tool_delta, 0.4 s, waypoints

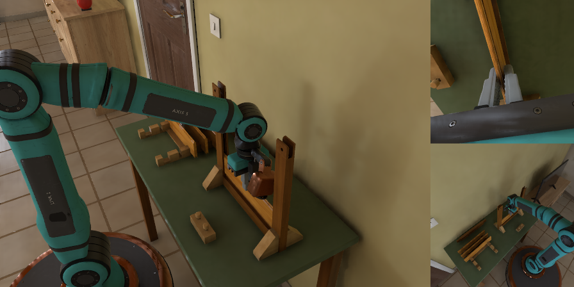R 56 776 826, 0 100 1, 88 0 47, 9. Base. Camera 1585, -3 60 80, 100 5 0

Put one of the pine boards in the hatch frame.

R500500514500500500491
